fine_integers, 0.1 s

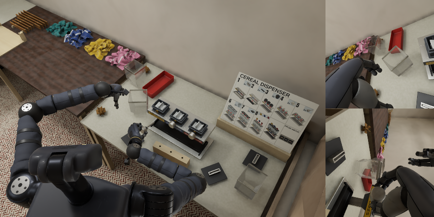R 542 -65 197, 69 -43 -58, 59 80 11, 27, tips 16 26 124, 24 67 125, 6 68 125, -10 43 56, -22 42 51. L 651 69 308, 0 1 -100, -100 3 0, 77, tips 15 -1 124, 24 -92 126, 6 -93 126, -10 -40 66, -22 -39 59. Base. Camera -195 -320 1337, 61 11 -78, 12 -99 -5
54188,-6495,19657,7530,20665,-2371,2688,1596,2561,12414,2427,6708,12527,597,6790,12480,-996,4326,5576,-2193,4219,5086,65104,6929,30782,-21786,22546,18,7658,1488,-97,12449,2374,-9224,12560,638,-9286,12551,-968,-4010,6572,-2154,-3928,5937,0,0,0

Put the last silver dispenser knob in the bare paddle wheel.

55051,-5987,19413,5973,19899,-2845,1207,2013,6524,10700,2107,4644,11822,534,4746,11596,-1008,4351,5563,-2156,4219,5076,65098,6927,30798,-21785,22546,15,7658,1486,-111,12450,2377,-9204,12562,637,-9267,12550,-975,-4071,6486,-2127,-3922,5880,1,-1,-1
